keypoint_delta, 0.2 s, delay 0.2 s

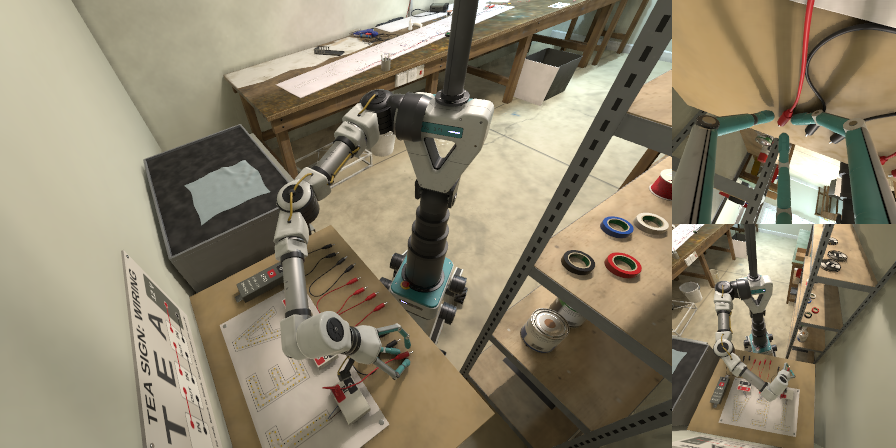R 85 818 305, 61 78 14, -24 1 97, 26, tips 0 -22 200, 13 10 197, -18 10 199. Base. Camera 835, -8 72 69, 99 11 0

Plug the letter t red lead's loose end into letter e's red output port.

R520475505459528478454528501t500500500i517504504m499500500 B500500500
